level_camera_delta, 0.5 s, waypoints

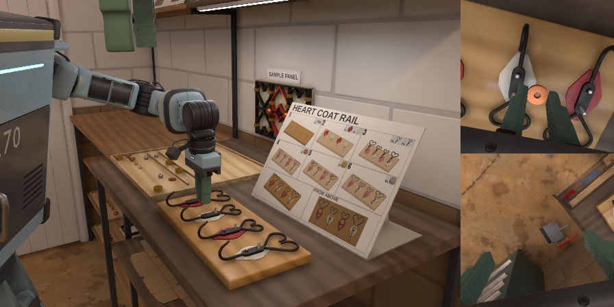R -87 -1 376, 0 100 0, -4 0 100, 110. L -74 389 925, 0 100 0, -48 0 88, 24. Base. Camera 457, 0 29 96, 100 2 0

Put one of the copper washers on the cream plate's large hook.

R500500500500500500500 L606500362500500499490 B500500500
